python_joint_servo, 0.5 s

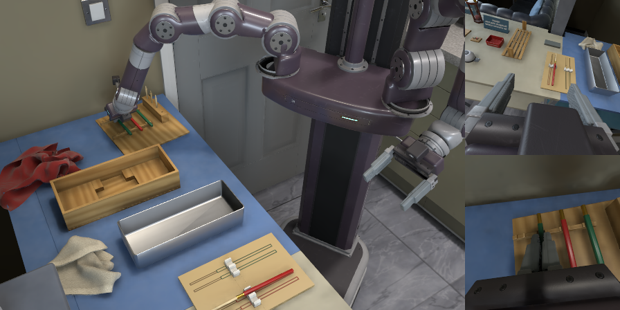R joints 60 72 12 71 -93 32 -40, 229 -718 35, -27 -59 -76, -91 41 0, 8. L joints 42 1 46 129 -71 -61 6, 382 230 276, 79 -39 -47, -44 -90 2, 94. Torso joints 803. Base. Camera 1156 295 971, -66 -38 -65, -50 86 0
right.servo_j([1.048, 1.260, 0.203, 1.248, -1.630, 0.559, -0.695])
right.gripper.move(0.008)
left.servo_j([0.731, 0.009, 0.804, 2.255, -1.232, -1.058, 0.099])
left.gripper.move(0.094)
torso.move(0.803)
base.move(0.000, 0.000, 0.000)

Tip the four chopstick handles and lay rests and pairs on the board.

right.servo_j([1.084, 1.067, 0.247, 1.380, -1.653, 0.460, -0.603])
right.gripper.move(0.000)
left.servo_j([0.733, 0.010, 0.804, 2.254, -1.234, -1.059, 0.099])
